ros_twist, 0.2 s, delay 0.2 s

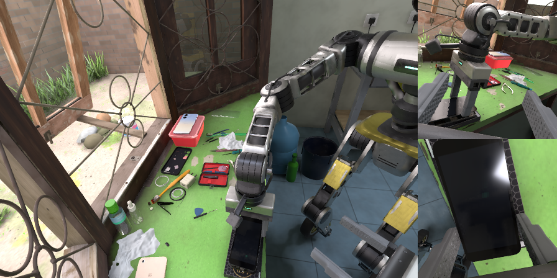R 589 -77 47, 5 4 -100, 63 -78 0, 66. L 537 92 186, 7 -100 0, -100 -7 0, 86. Camera 807 162 586, -39 -71 -59, -84 54 -10

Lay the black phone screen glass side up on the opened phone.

right_twist: {linear: {x: -0.001, y: 0.000, z: 0.002}, angular: {x: 0.00, y: 0.00, z: 0.00}}
right_gripper: {position: 0.060}
left_twist: {linear: {x: 0.000, y: 0.000, z: 0.000}, angular: {x: 0.00, y: 0.00, z: 0.00}}
left_gripper: {position: 0.086}
